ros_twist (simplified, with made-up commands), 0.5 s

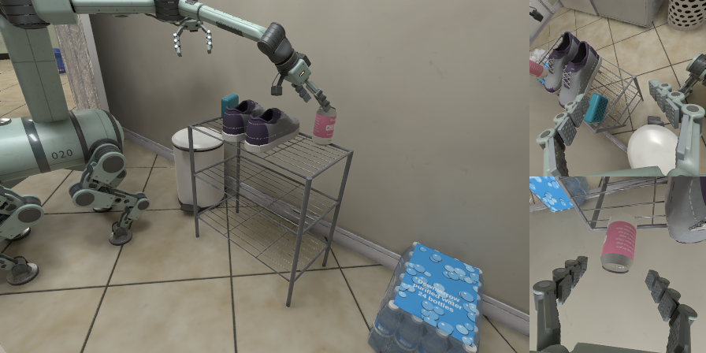R 698 -682 680, 69 -15 -71, 22 98 0, 92. L 532 -224 770, -28 -63 -73, -83 54 -14, 94. Camera 4 -1240 916, 58 64 -50, 77 -64 6

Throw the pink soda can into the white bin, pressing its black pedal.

right_twist: {linear: {x: 0.076, y: -0.016, z: -0.081}, angular: {x: -0.01, y: 0.00, z: -0.01}}
right_gripper: {position: 0.060}
left_twist: {linear: {x: 0.000, y: 0.000, z: 0.000}, angular: {x: 0.00, y: 0.00, z: 0.00}}
left_gripper: {position: 0.094}
